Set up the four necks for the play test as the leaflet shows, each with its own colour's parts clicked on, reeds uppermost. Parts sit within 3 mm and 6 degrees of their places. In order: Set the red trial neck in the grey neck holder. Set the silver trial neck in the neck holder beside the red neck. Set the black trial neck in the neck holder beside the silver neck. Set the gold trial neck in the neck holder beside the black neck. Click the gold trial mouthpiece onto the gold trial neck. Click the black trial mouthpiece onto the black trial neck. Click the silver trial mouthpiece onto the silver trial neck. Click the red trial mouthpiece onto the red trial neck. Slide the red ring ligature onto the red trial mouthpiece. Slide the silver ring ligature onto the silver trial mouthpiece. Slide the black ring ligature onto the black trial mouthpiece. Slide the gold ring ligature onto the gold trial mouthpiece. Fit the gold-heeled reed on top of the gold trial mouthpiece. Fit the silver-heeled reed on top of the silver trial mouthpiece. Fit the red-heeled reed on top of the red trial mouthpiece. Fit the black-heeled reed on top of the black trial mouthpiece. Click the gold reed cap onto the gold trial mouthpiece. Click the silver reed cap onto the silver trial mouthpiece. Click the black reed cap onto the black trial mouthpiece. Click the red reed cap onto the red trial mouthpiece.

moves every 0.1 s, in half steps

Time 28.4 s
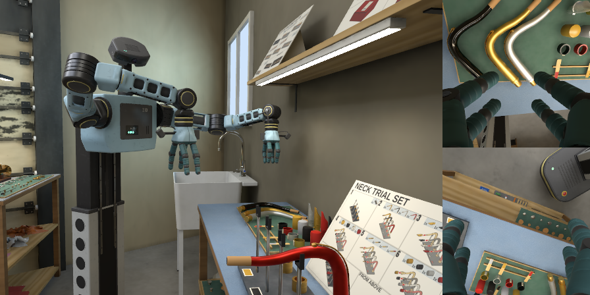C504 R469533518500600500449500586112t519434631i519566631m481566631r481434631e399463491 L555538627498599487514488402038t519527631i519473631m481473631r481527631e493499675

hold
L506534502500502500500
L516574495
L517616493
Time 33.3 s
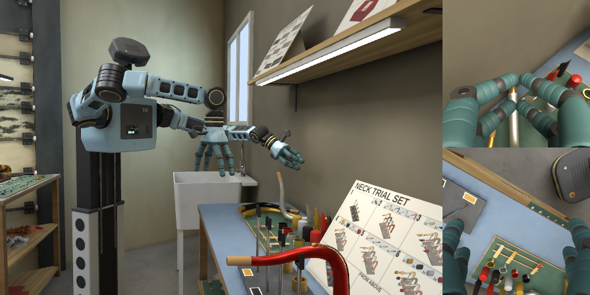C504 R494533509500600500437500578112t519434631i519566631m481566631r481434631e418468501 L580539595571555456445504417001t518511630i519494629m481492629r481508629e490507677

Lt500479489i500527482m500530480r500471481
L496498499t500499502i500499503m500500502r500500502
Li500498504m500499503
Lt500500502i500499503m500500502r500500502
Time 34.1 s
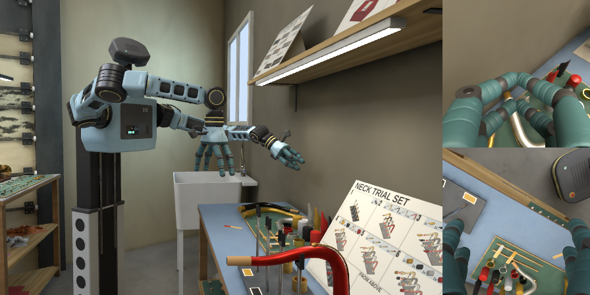C504 R494533509500600500437500578112t519434631i519566631m481566631r481434631e418468501 L580539595571555456445504417000t518506631i519495631m481495631r481506631e490507677

Lt500488494i500519490m500519490r500481490
Lt500495498i500509496m500509496r500491496
Lt500499499i500504498m500503498r500497498
Lt500499499i500504498
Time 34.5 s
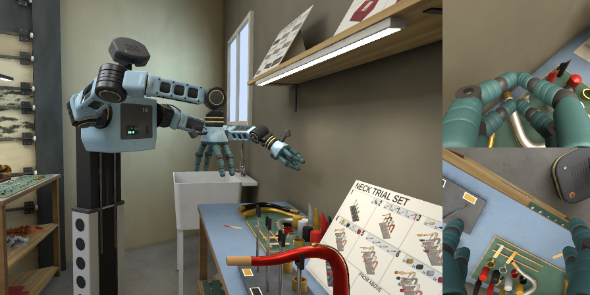C504 R494533509500600500437500578112t519434631i519566631m481566631r481434631e418468501 L580539595571555456445504417000t518507631i519495631m481494631r481507631e490507677

Lt500499499i500504498
R495500496500504500500t500506500i500494500m500494500r500506500 Lm500504498r500496498
R484502472498522499500t500512500i500488500m500488500r500512500
R473504441498544499500t500512500 Li500503498
R460508409497568497500t500511500i500489500m500489500r500511500
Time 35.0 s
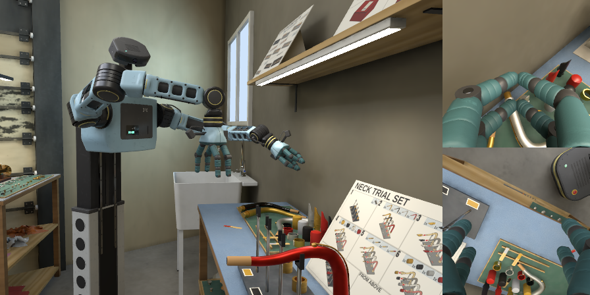C504 R492533505500600499446501584096t519444631i519557632m481557632r481443632e416468499 L580539595571555456445504417000t518508631i519495631m481494631r481507631e490507677

R450510387495584496500t500511500i500489500m500489500r500511500
R445512377494594498500t500511500i500489500m500489500r500511500
R444512375494596498500t500511500i500489500m500489500r500511500 Lm500503498r500497498
R446512375494598498500t500511500i500489500m500489500r500511500
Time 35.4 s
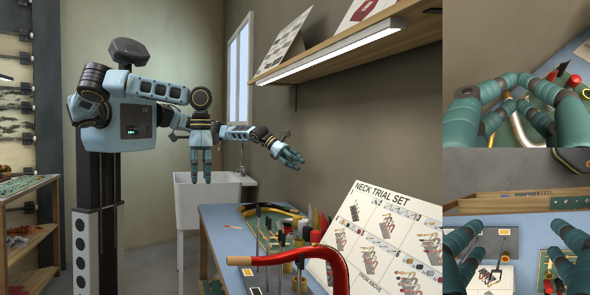C504 R484536485500600497496503600072t519457631i519545632m481545632r481455632e407469493 L580539594571555456444504417000t518508631i519495630m481494631r481507631e490507677

R447512378492596498500t500511500i500489500m500489500r500511500
R451510390494586498500t500511500i500489500m500489500r500511500
R458508409494572498500t500505500i500490500m500490500r500510500
R470504442496546499500t500504500i500495500m500495500r500505500
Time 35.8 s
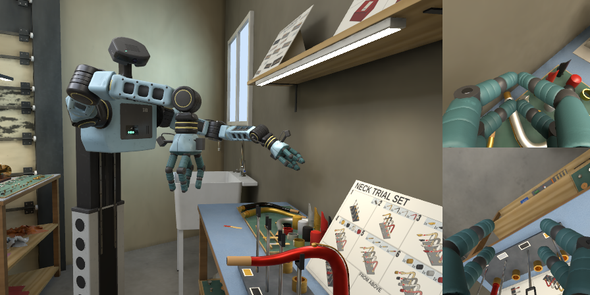C504 R477538467499600494543505590050t519468632i519534632m481534632r481466632e403471490 L580539595571555456445504417000t518508631i519495630m481494630r481507630e490507677

Rt500502499i500498499m500498499r500502499
R494500494t500510498i500488497m500488497r500512497
Rt500502499i500497499m500497499r500503499
Rt500508498i500487497m500487497r500513497
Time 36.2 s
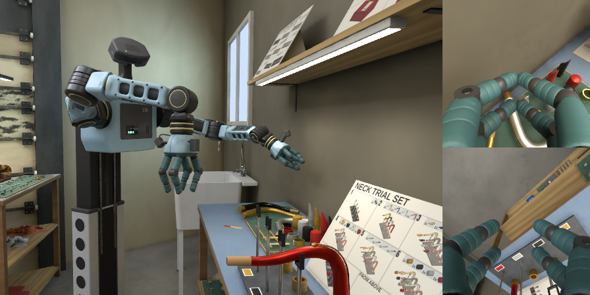C504 R474538461499600493556506583033t519475630i519525630m481525630r481475630e402472490 L580539595571555456445504417000t518508631i519495630m481494630r481507630e490507677

Rt500496501i500503501m500503501r500497501
Ri500504501m500504501r500496501
hold
R499498504 L495498503
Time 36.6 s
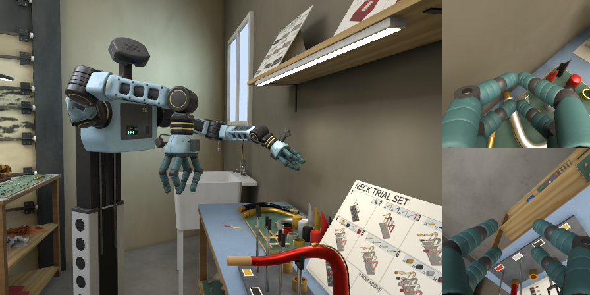C504 R474538461499600493555507583037t519473631i519526631m481526631r481474631e402472490 L580539594571555456445504417000t518508631i519495630m481494630r481507630e490507677

R499498504500502500500
hold
hold
hold
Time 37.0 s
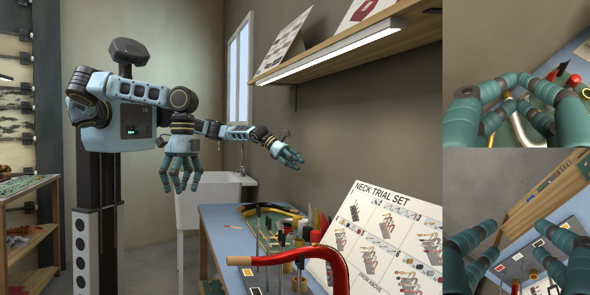C504 R474538461499600493556507583040t519472631i519528631m481528631r481472631e403472490 L580539595571555456445504417000t518508631i519495630m481494630r481507630e490507677

B500500502
B500499508
B501498518
B502497528
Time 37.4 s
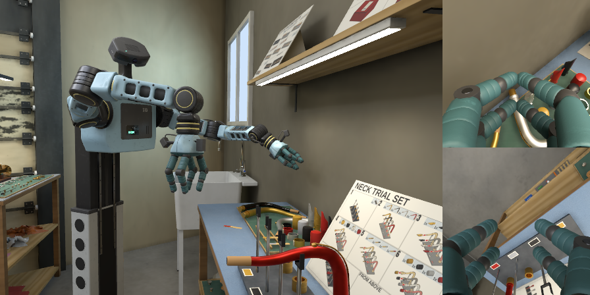C504 R479538464499600493553506584040t519472631i519528631m481528631r481472631e406472490 L580538601572555458448504415000t518508631i519495630m481494630r481507630e488507680

B502496538
B502495546
B502494554
B503493561
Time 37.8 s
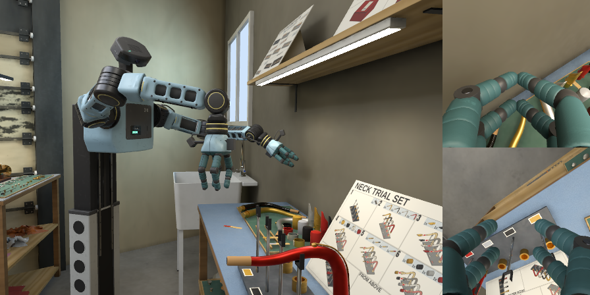C504 R499538476500600493541506591040t519472631i519528631m481528631r481472631e421472491 L579539626577555469460504408000t518508631i519495630m481494630r481507630e479507690

B504492567
B504492573
B504492577
B504491580
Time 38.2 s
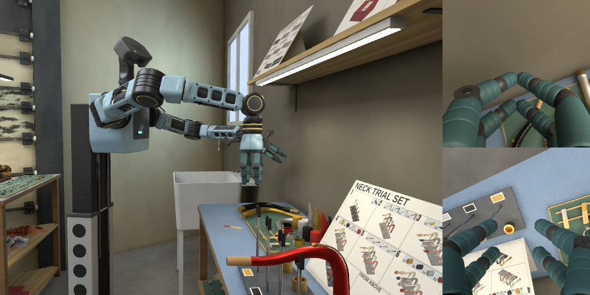C504 R526538500501600493520506598040t519472631i519528631m481528631r481472631e446472498 L572539664582555486481504402000t518508631i519495630m481494630r481507630e460507704

B504491582
B504491583
B504491583
B504491581
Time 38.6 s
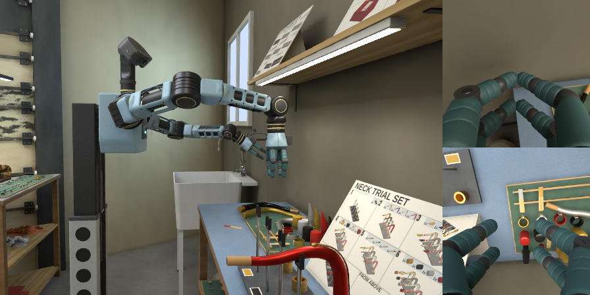C504 R546538529503600493498507600040t519472631i519528631m481528631r481472631e471472511 L556539699583555504502504400000t518508631i519495630m481494630r481507630e435507715

B504491579
B504492575
B504492570
B504493564
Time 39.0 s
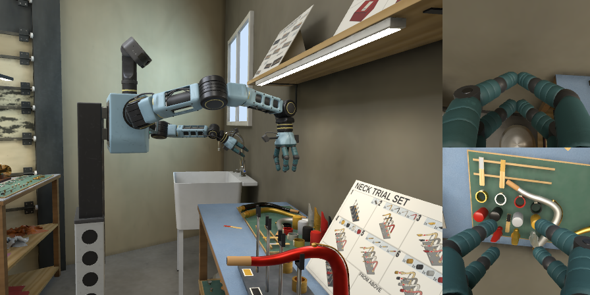C504 R562538567504600494474507596040t519472631i519528631m481528631r481472631e491472529 L529539734580555524527504404000t518508631i519495630m481494630r481507630e411507720

B503493557
B502495550
B502496541
Lr500497499 B502496532
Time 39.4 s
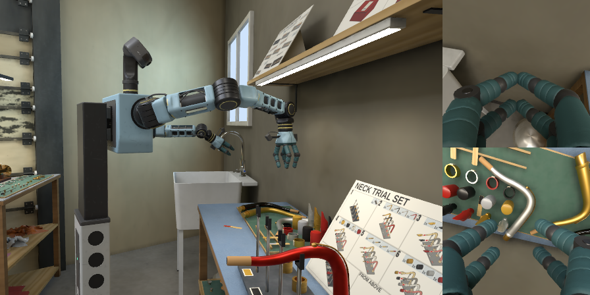C504 R566538587505600495462507592040t519472631i519528631m481528631r481472631e502472543 L512539749576555534539504408000t518508631i519495630m481494630r481507630e394507720

B501497523
B500498514
hold
hold
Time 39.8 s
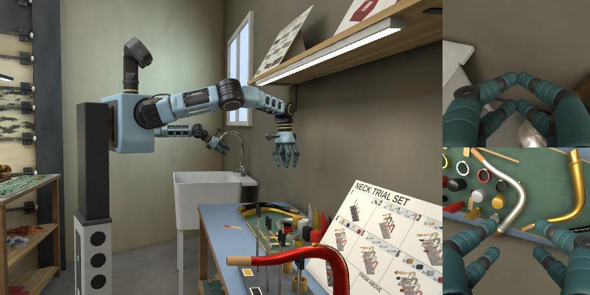C504 R567538595505600495458507590040t519472631i519528631m481528631r481472631e505472548 L506539754574555538543504410000t518508631i519495630m481494630r481507630e389507719

hold
hold
hold
R493536502e506526502
R491574503500498500500
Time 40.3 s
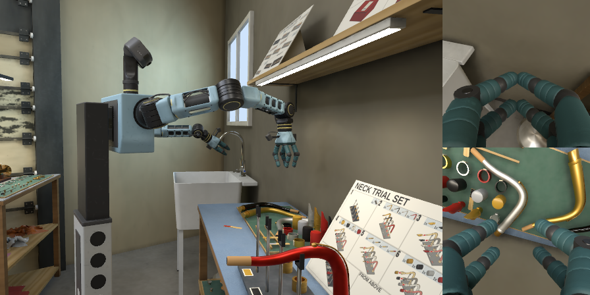C504 R567539595505600495458507590040t519472631i519528631m481528631r481472631e506473548 L506539754574555538543504410000t518508631i519495630m481494630r481507630e389507719

R491616503
R496638501
R498652499
R498656499
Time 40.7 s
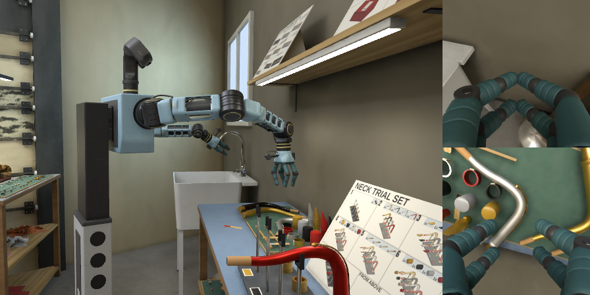C504 R566558595505600495457507590040t519472631i519528631m481528631r481472631e507483550 L506539753574555538543504410000t518508631i519495630m481494630r481507630e389507719

R496646499
R496628499
R496586499
R496542499
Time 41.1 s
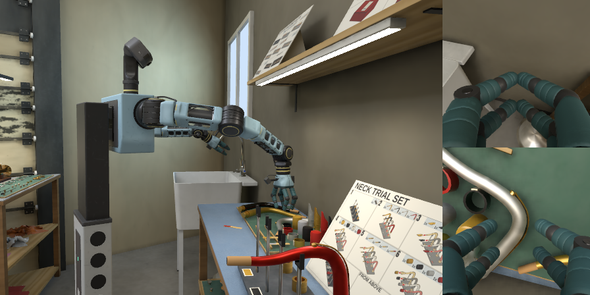C504 R566584595504600495457506590040t519472631i519528631m481528631r481472631e507496557 L506539754574555538543504410000t518508631i519495630m481494630r481507630e389507719

Lr500496499
hold
hold
hold
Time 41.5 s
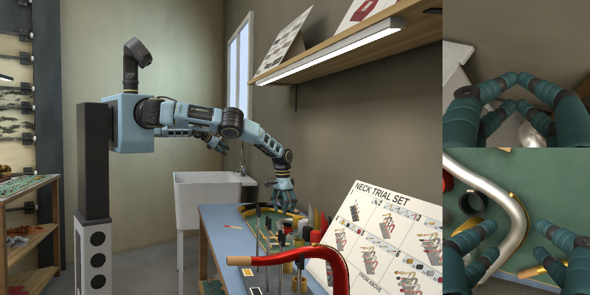C504 R566586595505600495457506590040t519472631i519528631m481528631r481472631e507497557 L506539753574555538543504410000t518508631i519495630m481494630r481507630e389507719

hold
R498516499
R501532498499500497500
R501546498
R501550498
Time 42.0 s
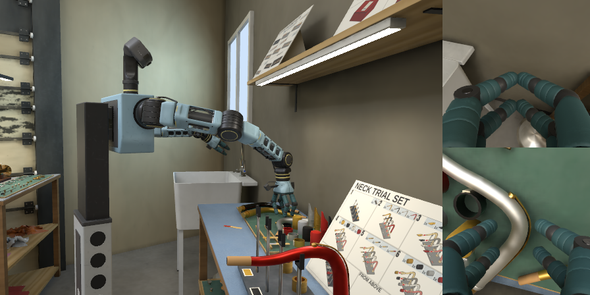C504 R566589595506600495457507590040t519472631i519528631m481528631r481472631e507500559 L506539753574555538543504410000t518508631i519495630m481494630r481507630e389507719

R501546498500502500500
R499538497t500505500i500495500m500495500r500505500
R499524497
R497510497t500505500
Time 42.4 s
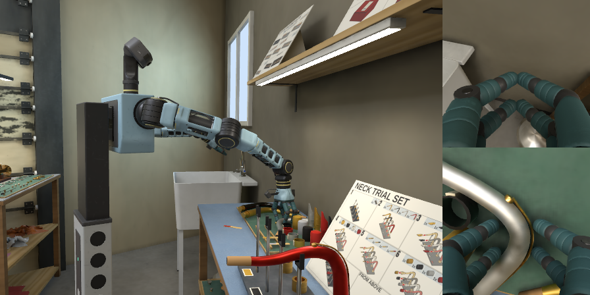C504 R567598595505600495458507590034t519475631i519526631m481525631r481475631e505507564 L506539754574555538543504410000t518508631i519495630m481494630r481507630e389507719

Rt500505500i500496500m500495500r500505500
Rt500501500i500498500m500499500r500501500
Rt500510497i500484495m500484495r500517495
Rt500521491i500468486m500468485r500532485
Rt500528486i500458477m500458476r500542476
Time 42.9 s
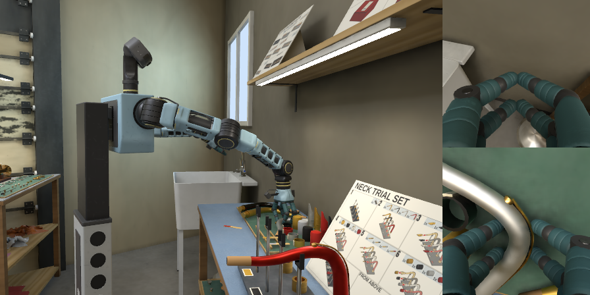C504 R567598595505600495458507590027t518480630i519523630m481522631r481478631e504507565 L506539754574555538543504410000t518508631i519495630m481494630r481507630e389507719

Rt500526487i500460477
Rt500523489i500466479m500464478r500535479
R496494499t500513495i500481489m500478487r500522488 L496498494497498501500t500499499r500497499
R492478498t500510497i500485493m500482491r500517492 L484496478483494507500t500503500i500498500m500498500r500502500
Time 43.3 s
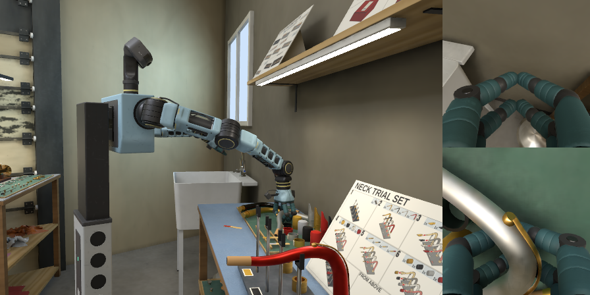C504 R567598595505600495458507590000t518494625i519504624m481505625r481495625e505507564 L506539753574555538543504410000t518508630i519495630m481494630r481507630e389507719

R489460496t500505500i500492498m500489496r500510497 L472494457463486516500t500511501i500488501m500488501r500512501
R480434496t500504500i500494499m500491497r500507497 L458492434443478526500t500516501i500481501m500482501r500518501
R470412495t500505499r500508497 L448492420430472534500
R460394493t500507498i500492497m500489496r500510496 L444494413423470538500m500490500r500509500
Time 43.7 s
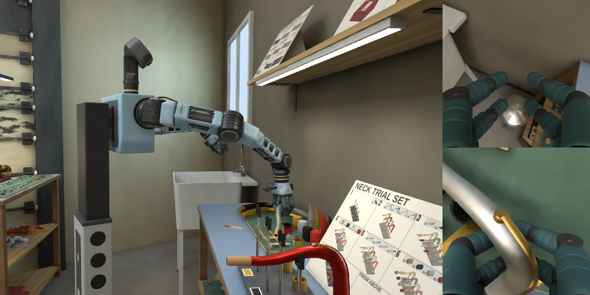C504 R565589595506600495458507590000t518493628i519505627m481506627r481495627e507498556 L500538744562573528554486417025t518522631i519480631m481480631r481521632e389505720

R453386495t500510496i500487493m500484492r500514493 L443494408418470539500t500502500i500496500m500497500
R450384505505500504500t500512494i500483490m500480489r500518490 L449498410418470539500
R450388519510498507500t500514492i500480487m500478485r500521486 L457502413418470539500t500499500i500501500r500499500
R450402551523496514500t500516491i500476484m500475483r500525483 L466506416418470541500
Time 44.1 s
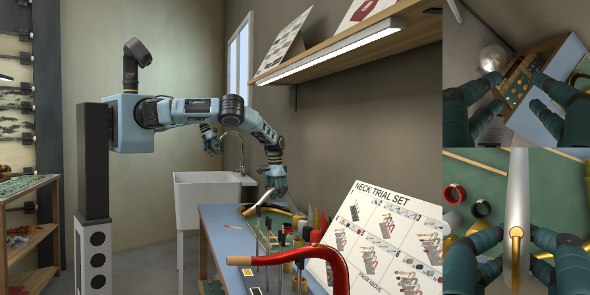C504 R557570596505600497457505590000t518494628i519504627m481505628r481495627e507485544 L491539729542591497573465441031t518524631i519476631m481477631r481524631e393503719

R449414580535494522500t500518489i500474481m500472479r500528480 L473510414418470541500m500501500
R449424606546492527500t500520488i500471479m500470478r500530478 L477512415418470541500t500499500
R449426618553492532500 L479516415418470539500i500501500m500501500r500499500
R448428624557492531500m500470477 L483518417418470539500
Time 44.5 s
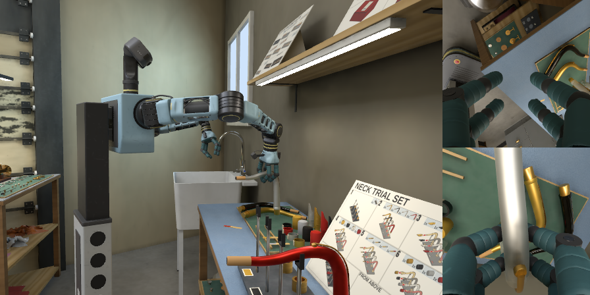C504 R548556612491598520455478587000t518494628i519504627m481505627r481495627e506483542 L487541713524588459589463474029t518523631i519477631m481477631r481523631e400505717

R448430624555492530500 L486520420421470538500
R463452589541494522500 L491514443443478526500
R481474546
hold
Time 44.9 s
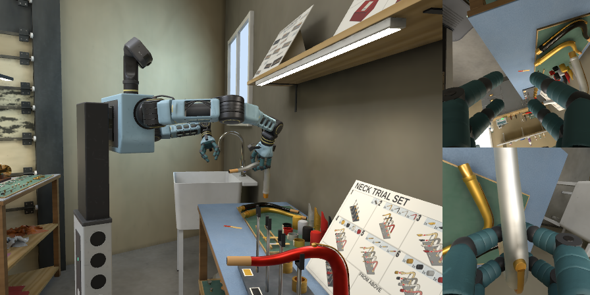C504 R541547629477587543457452576000t518494628i519504627m481505627r481495627e507485545 L485543702518572433597474499028t518522631i519478631m481478631r481522631e402510714

R496496501 L497498495497500501500
hold
Rt500521487
Rm500470477
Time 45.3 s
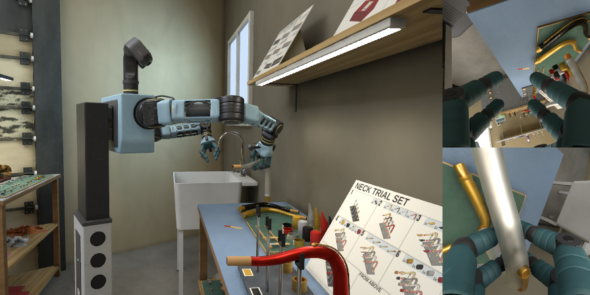C504 R541547629477587544457450575000t518494628i519504627m481505627r481496627e507486545 L485543702518571432597475499028t518522631i519478631m481478631r481522631e403510714

hold
hold
Rt501520488i500472479
Rt501516491i500477484m500475483r500524483
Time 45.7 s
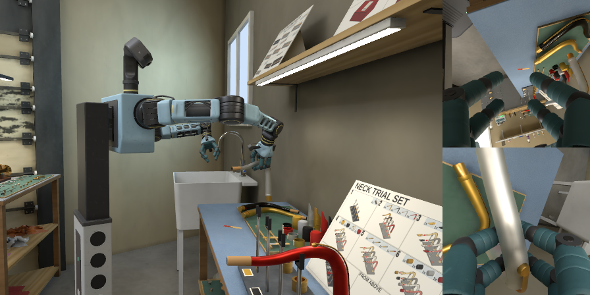C504 R541547629477587544457450575000t518494628i519504627m481505627r481496627e507486545 L485543702518571432597475499028t518522631i519478631m481478631r481522631e403510714

Rt500510494i500485490m500483489r500516489
Rt500517490i500476483m500474481r500525482
Rt500520487i500473478m500471477r500529477
hold
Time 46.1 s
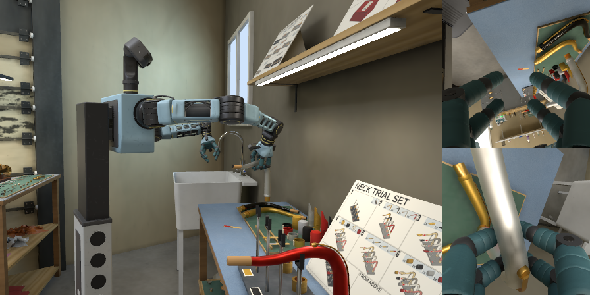C504 R541547629477587544457450575000t519494628i519504627m481504627r481495627e507486545 L485543702518571432597475499028t518522631i519478631m481478631r481522631e403510714

Ri500472479r500529478
Rm500471477
hold
Rt500515491i500479485m500477484r500523484
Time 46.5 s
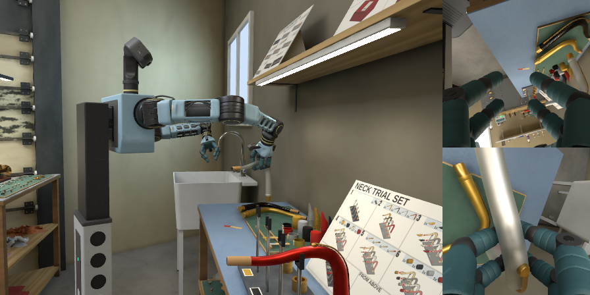C504 R541547629477587544457450575000t519494628i519504626m481504627r481495627e507486545 L485543702518571432597475499028t518522631i519478631m481478631r481522631e403510714

Rt500509495i500487492m500485491r500515491
Rt500502499i500496498m500494497r500506497
Rt500496502i500505502m500504501r500496501
Rt500494502i500508503m500507502r500493502
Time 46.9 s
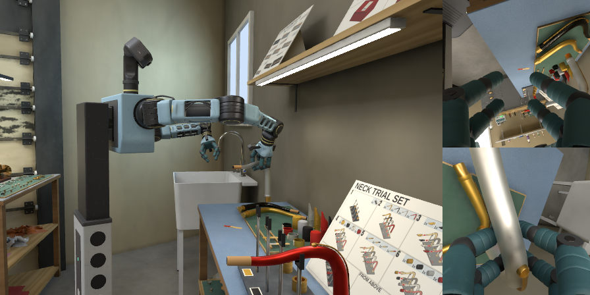C504 R541547629477587544457450575000t519492628i519505627m481506628r481493628e507486545 L485543702518571432597475499028t518522631i519478631m481478631r481522631e403510714

hold
Rt500505497i500494496m500493496r500508496 L497498495497498501500t500503500i500497500m500497500r500503500
Rt500511495i500486492m500485492r500516492 L504500476490492511500
Rt500513494i500481490m500480490r500521489 L510502451477484526500
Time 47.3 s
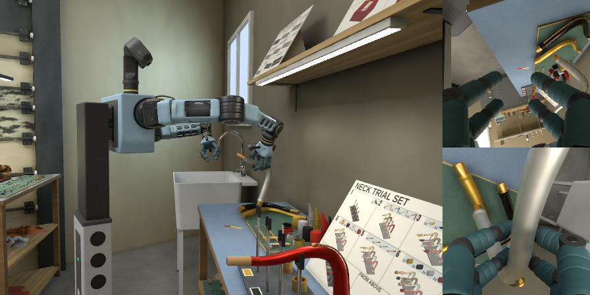C504 R541547629477587544457450575000t519493627i519506626m481506627r481493627e507486545 L486543701518570431597476501032t518524631i519476631m481476631r481524631e403510713

Rt500512494i500482490m500481489r500520489 L519504422464474541500m500499500
Rt500514493i500479488m500479487r500523486 L516502432467476536500
Rt500496504i500511505m500509505r500490504
Rt500496504i500511505m500511505
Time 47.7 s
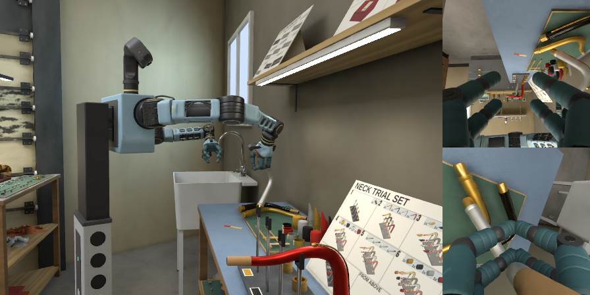C504 R541547629477587544457450575000t519494628i519505627m481504627r481494627e507486545 L489543690514561422599497516034t518525631i519475631m481475631r481525631e407513710

Rt500497503 L497498497
Rt500501501
Rt500504500r500497501
Rt500504500
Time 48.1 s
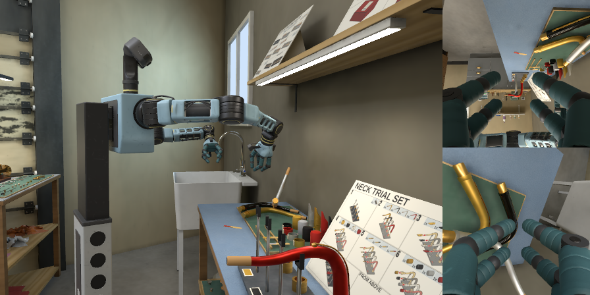C504 R541547629477587544457450575007t519491631i519514631m481514631r481485631e507485545 L488543690514560421599498516034t518525631i519475631m481475631r481525631e407513710

Rt500506497i500488496m500488496r500511496
Rt500501500i500499500m500499500r500501500
Rt500501500i500496500m500496500r500504500
R496492499t500491502i500502502m500504502r500498502 L497494503497496497500t500498499i500502499m500502499r500498499
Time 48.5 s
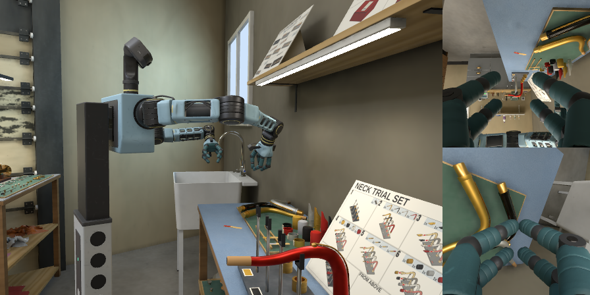C504 R541547629477587544457450575000t519495630i519511630m481510630r481488630e507486545 L489543690514560421599498516034t518525631i519475631m481475631r481525631e407513710

R496472499t500492501i500501501m500503501 L501484515484482491500t500490497i500515496m500514496r500485496
R496450499 L505470531469466479500t500496500i500503500m500503500r500497500
R496436499i500501500 L508458547453450470500t500489496i500518494m500517494r500482494
R496438501 L509448556445440463500t500501501i500500501m500500501r500500501
